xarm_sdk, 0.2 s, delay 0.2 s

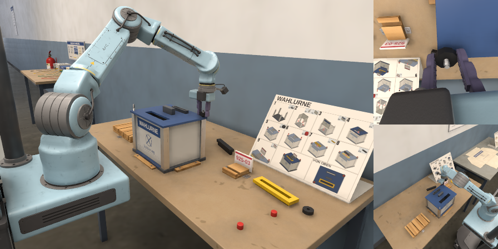R 594 42 1010, 0 0 -100, -16 99 0, 30. Camera -97 -738 1297, 58 76 -31, 80 -60 1
arm.set_servo_cartesian([593.6, 42.0, 1009.7, -180.0, 0.0, -170.6])
arm.set_gripper_position(353)

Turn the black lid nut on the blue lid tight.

arm.set_servo_cartesian([584.3, 42.6, 1012.6, -180.0, -0.2, -205.0])
arm.set_gripper_position(0)
